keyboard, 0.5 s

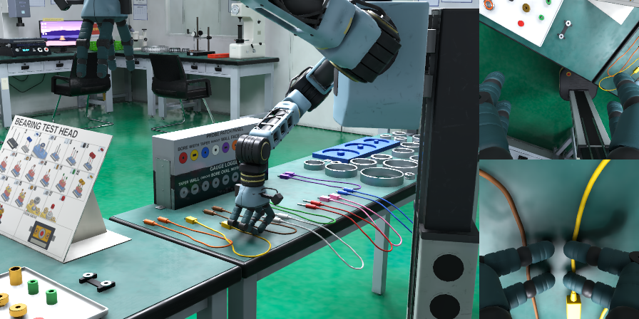R 33 544 1429, -1 100 0, -67 0 -75, 7, tips 19 -12 109, 19 12 109, -19 12 109, -19 -12 109. L -237 96 1093, 0 100 0, 20 0 98, 112, tips 19 66 131, 19 -66 131, -19 -66 131, -19 66 131. Base. Camera 538, 0 24 97, 100 0 0

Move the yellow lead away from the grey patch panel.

R> d35 f1 s31 q1 middle 0 1 0
